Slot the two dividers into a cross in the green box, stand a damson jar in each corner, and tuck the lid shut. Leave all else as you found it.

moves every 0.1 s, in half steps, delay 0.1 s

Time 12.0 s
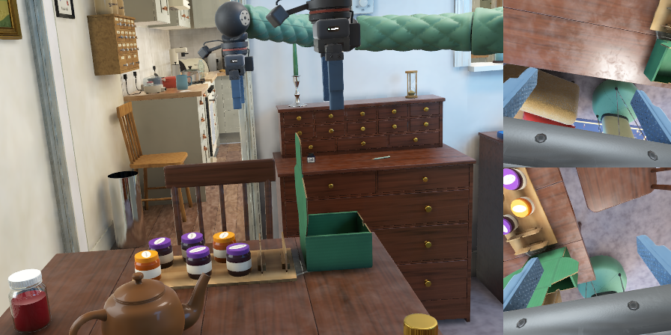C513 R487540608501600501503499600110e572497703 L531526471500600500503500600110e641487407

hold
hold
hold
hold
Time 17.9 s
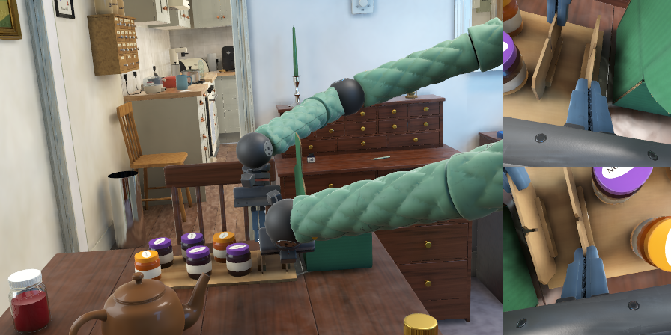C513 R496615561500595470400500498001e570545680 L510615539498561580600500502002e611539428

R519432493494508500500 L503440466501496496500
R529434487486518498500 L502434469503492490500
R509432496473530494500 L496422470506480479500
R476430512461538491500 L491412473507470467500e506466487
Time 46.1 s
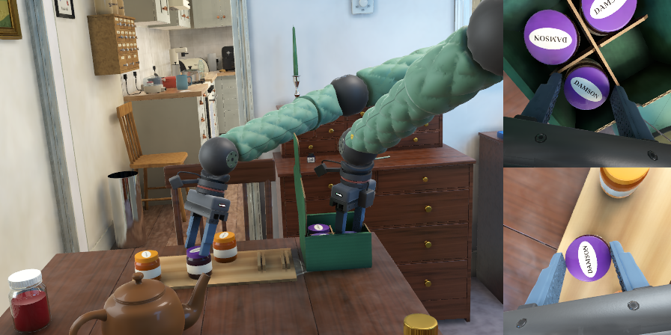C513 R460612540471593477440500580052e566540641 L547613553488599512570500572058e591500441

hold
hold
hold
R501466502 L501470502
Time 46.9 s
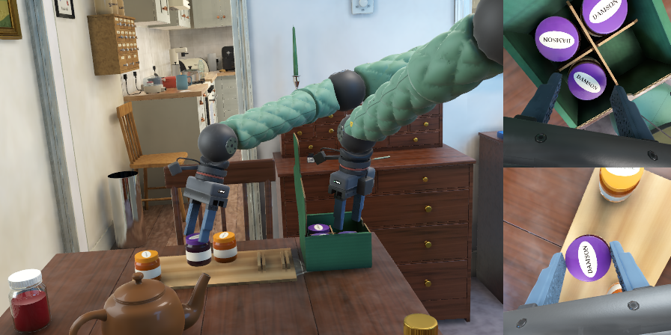C513 R461599541471593478440500580052e564532648 L546601552488598513572500569039e595493437

R547430576 L470394460508538502500e547466459
R558442597500496500500 L464392457508542500500
R564446605 L461394454508544500500
R565450610501496498500e519488618 L454408441510548503500
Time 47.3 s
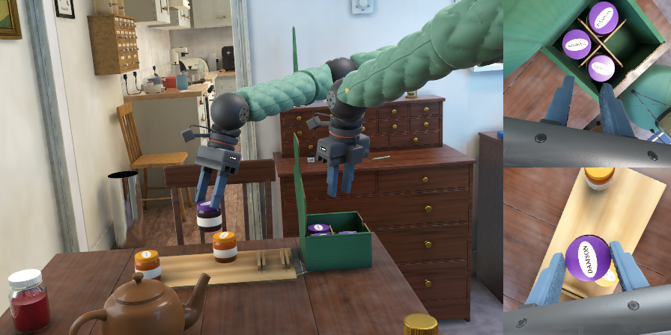C513 R471586556470593477438499579052e565527674 L540580544492597521588497548030e607486428

R565450608e526486615 L447430429512550503500
R565450608498496499500e529484612 L440468419511548505500
R566452606499496498500 L441504421511542505500
R565452610501496498500 L450522434509532505500e499534496
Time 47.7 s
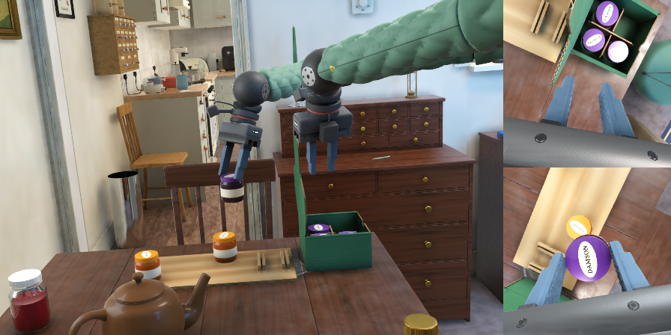C513 R484576578471593476437500577052e571523700 L528569529498595530599497515030e615490421

R565450608500496500500 L465518455505522504500e491522504
R570452607500496500500 L483508479501512502500e488514507
R577454603 Le485508510
R594460587500496500500
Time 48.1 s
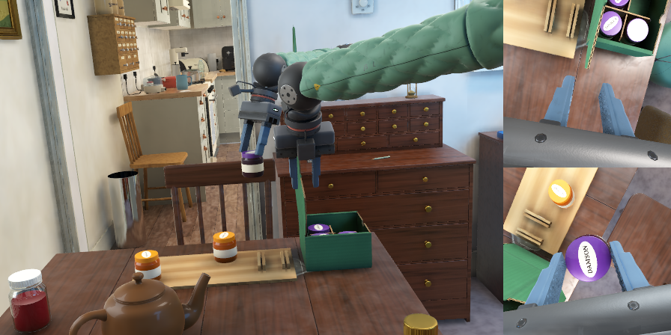C513 R497567599472593476435500576052e582518723 L521572520501594534600498501030e615492420

R609470564500496500500
R623486537501496498500e545500561
R629494513501496498500e537504546
R628506488501496498500e522512525
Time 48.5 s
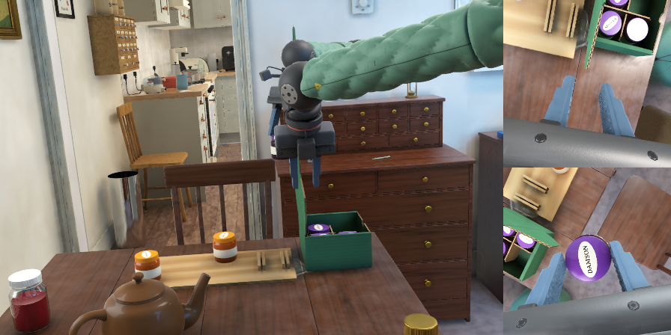C513 R519562611472593475433499574052e593517738 L522572520501594534600499502030e615492420

R620518465501496498500e505516505 L502498501
R593538435501496498500e477526471
R561550407498496499500e454538435
R535560391498496499500e442548411
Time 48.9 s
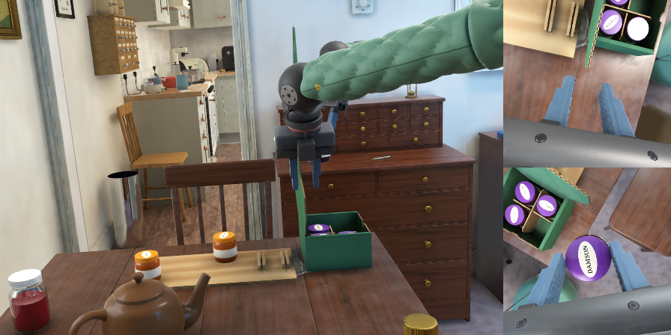C513 R541568601473593475431500572052e590521734 L522572520501594534600499502030e615492420

R521562388500496500500e440548402
R517560388500496500500e443544399
R517554395
R515542417499498502500
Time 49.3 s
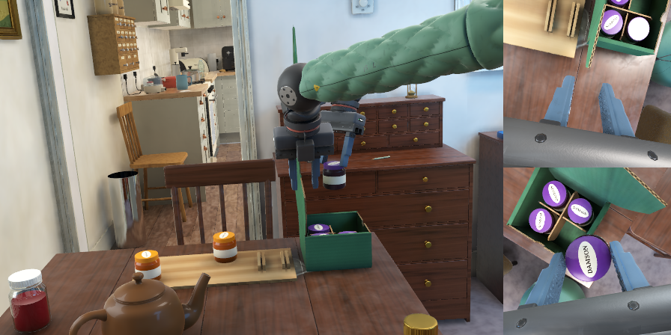C513 R544581578474593474429500571052e579530714 L521573520501594534600498502030e615492420

R512528443499498502500
R508512471
R505502491
hold
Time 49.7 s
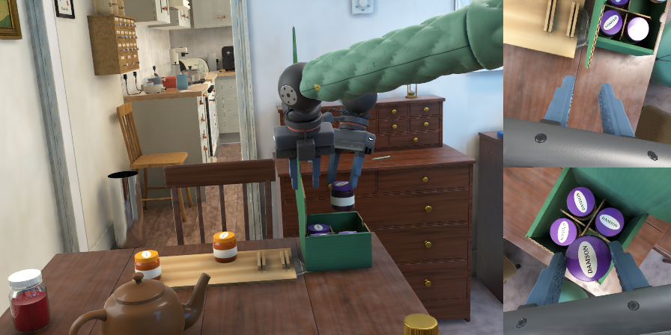C513 R546587567474593474428499570052e576533707 L522572520501594534600499501030e615492420

hold
hold
hold
R501496502
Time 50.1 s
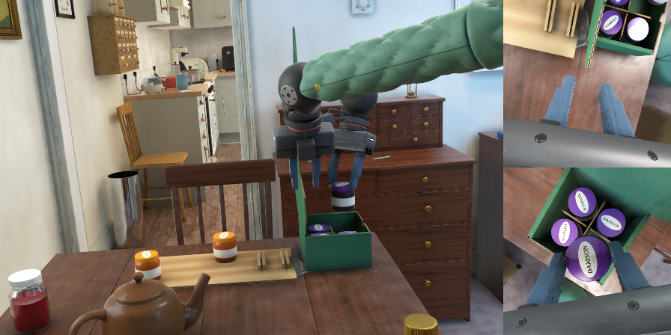C513 R546587567474593474428499570052e576533707 L522572520501594534600499502030e615492420

R499496504
hold
hold
hold
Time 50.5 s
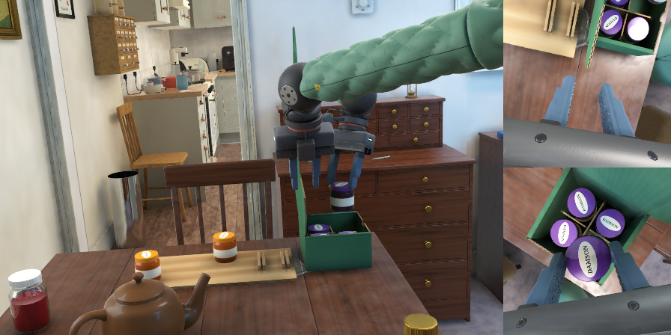C513 R546587567474593474428499570052e576533707 L522572520501594534600499502030e615492420

R507518504
R510542509
R510558509498500499500e510534503
R507558506
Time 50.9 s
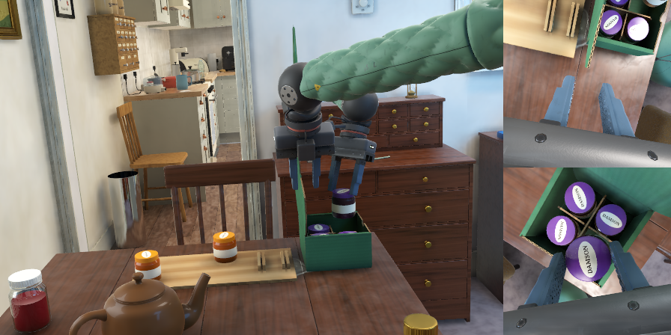C513 R547595568474593473428500570052e578537708 L522572520501594534600499502030e615492420

R503556503
R502554501
R502550501
R500540500
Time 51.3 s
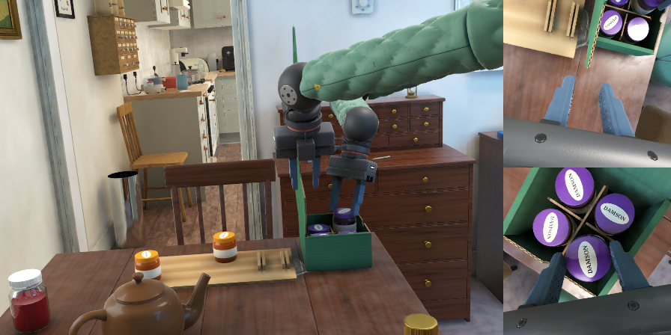C513 R547606568474593473428500570052e580544708 L522572520501594534600499502030e615492420

R500532500
R502520501e499510489
R504510501
R502502501500500500510
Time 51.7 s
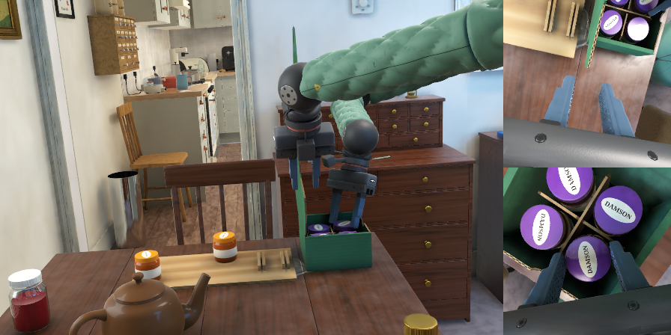C513 R547612568474593473428500570052e580547707 L522572520501594534600499502030e615492420

R501498502500500500506
hold
hold
hold
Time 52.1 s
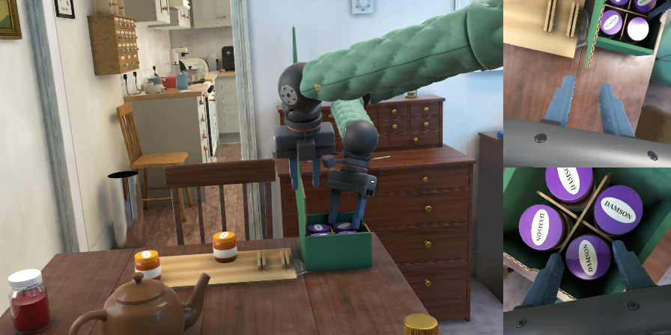C513 R547612568474593473428500570058e580547707 L522572520501594534600499502030e615492420

hold
R502472501 L501496519
R501444502500498500472 L502496536
R496422507500492500500 L503496540
R490412514501484498500e489446511 L503496534e472498519
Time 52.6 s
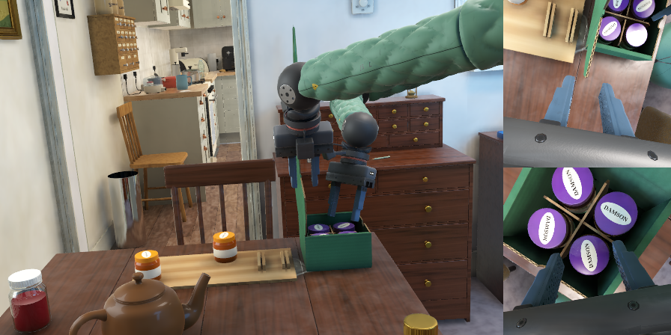C513 R546603569475593473427500568054e579542708 L522572525501594534600498502030e612492422

R479402523502472499500e491432518 L502494521501502502500e479498517
R470396531502464499500e495428524
R465394536502458499500 L504496501500500500500
R464394538503456497500
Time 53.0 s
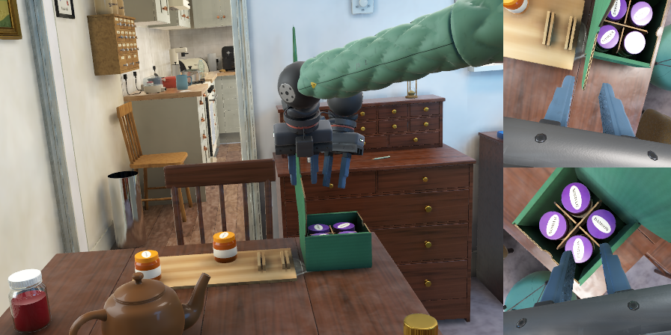C513 R540583574482594469413500549030e579527714 L522572528500594534600499501030e611491423

R456404546503452497500 L502498501
R447424554502450499500
R437464561500450500500
R436502565498456499500
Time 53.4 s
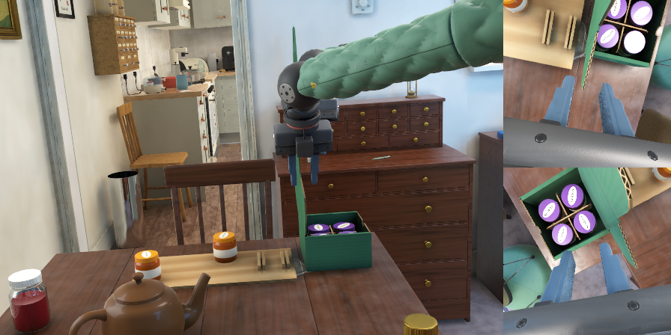C513 R529568584495594467401500516030e581519720 L522572528501594534600499501030e611491423

R447520556498466499500
R461518541500476500500e501514498
R482510520e496504493
R496502505
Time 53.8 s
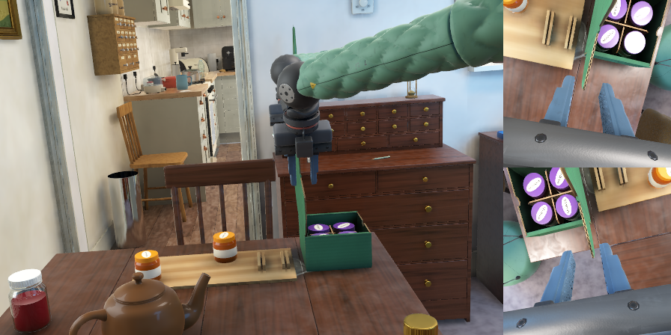C513 R520572593502594466400502498030e582521722 L521572528501594534600499501030e611491423

R502496501499500502500
hold
hold
hold
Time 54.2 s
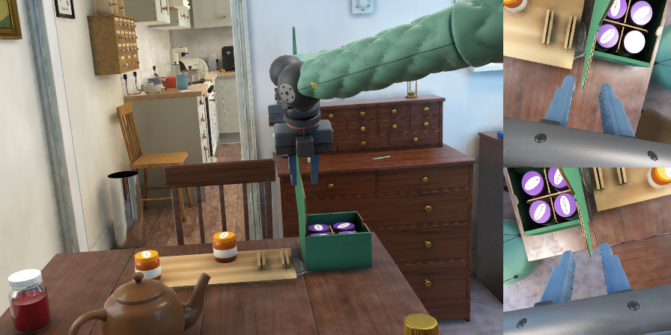C513 R520572593501594466400501498030e582521722 L522572528501594534600499501030e611491423

L501496504
hold
hold
hold
R503514497501500498500 L502514507
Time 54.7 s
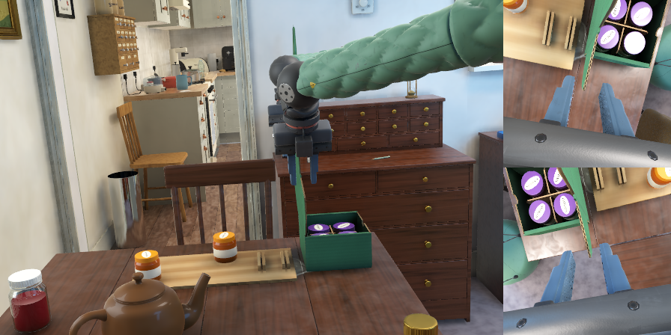C513 R520572593501594466400501498030e582521722 L521572528501594534600499501030e611491424

R503532490 L503532513
R504542487 L501542517
R502542486 L501540517
R503536488 L502534515500500500500
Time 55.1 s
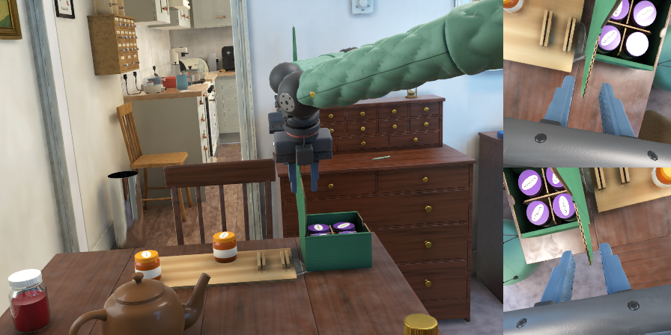C513 R521579590503594466400502498030e581525719 L521579530501594534600499501030e608495425

R503528490500500500470 L504528514500500500470e473512522
R504514495 L504514509
L503502505
hold
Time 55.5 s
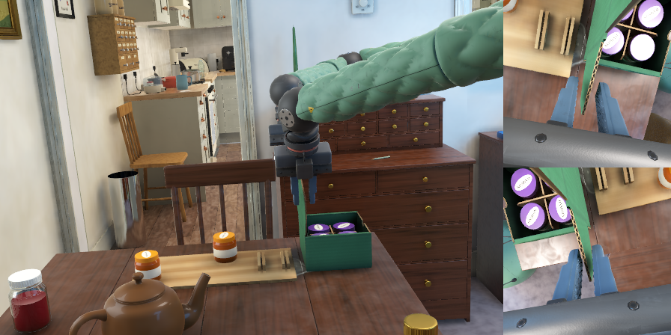C513 R520584588503594466400502498002e581527718 L521584532501594534600499501003e606495427

R503500503500502500500 L504498501500498500500
R506500502500510500500 L506498502500490500500
R510500501500522500500 L510498503500478500500
R515498500500536500500 L513498504500464500500
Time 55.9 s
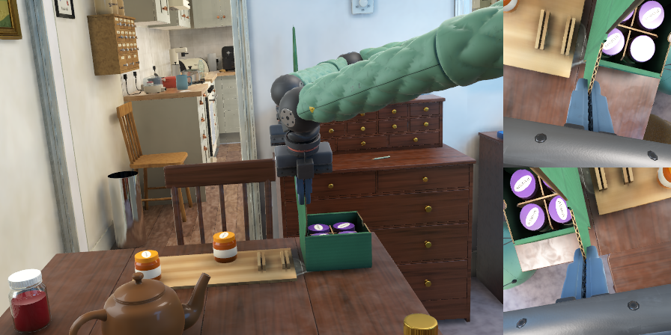C513 R521584588501594466400502503001e581527719 L522584532499594534600499506002e607495426

R519498499500548500500e501502502 L517498505500452500500
R521498498500556500500e499498502 L521498506498444499500e502488499
R522498496500558500500 L523498508498442499500e499486502
R523498494501560498500 L522498510498440499500e494486507
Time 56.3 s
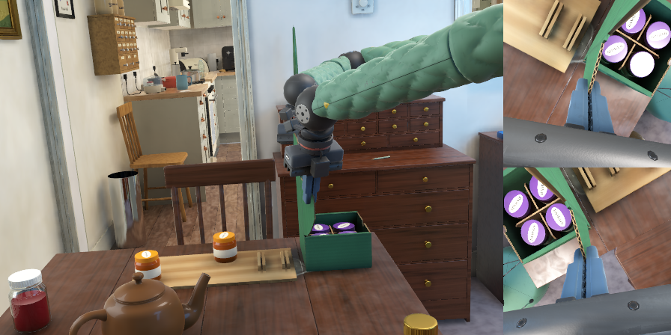C513 R525584588489594468407501537001e582526721 L525584533487594532592499539002e611492424

R521498491501560498500 L521498512498440499500e489490509
R520498489502560499500 L521498514498440499500e484492514
R520498487502560499500 L520498516498440499500e479494517
R519498485502560499500 L518498518498440499500e473498522
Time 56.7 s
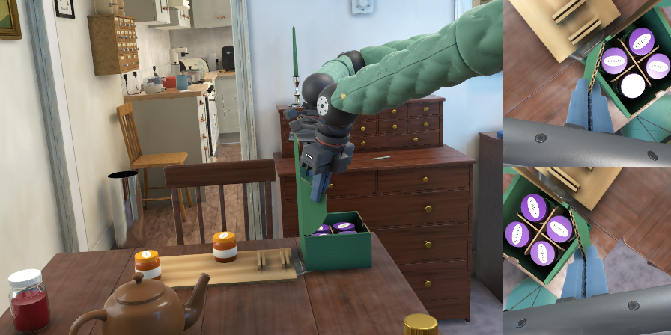C513 R529584585477594476430501572001e580526718 L529584536475594523568499574002e610490424

R514498485502560499500 L515498519499440498500e465500530
R513498483501560498500 L512498522499440498500e459500536
R511498482501558498500 L511498522499442498500e456502539
R509498484502554499500 L509498521498446499500e455504541
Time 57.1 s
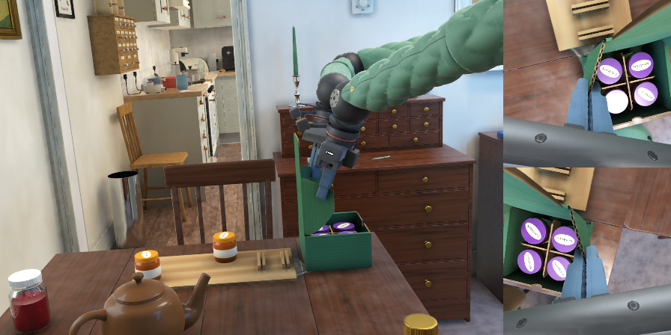C513 R531584581469594488466501594001e576528709 L532584540468594511531499595002e604489429

R506498485501550498500 L505498520498450499500e458504538
R505498489501540498500 L504498516499460498500e463504535
R504498495501526498500 L503498511499474498500
hold
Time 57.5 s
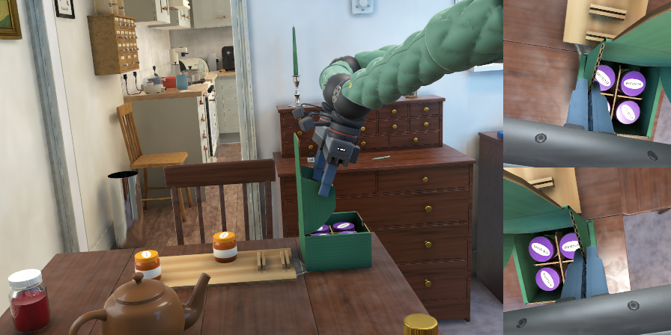C513 R532584578467594498496500600001e573529702 L532584543467594500501500600002e599489435

R504500501500506500500 L503498503500494500500
L504498501
hold
R503498505501498498528 L502498501499502498528
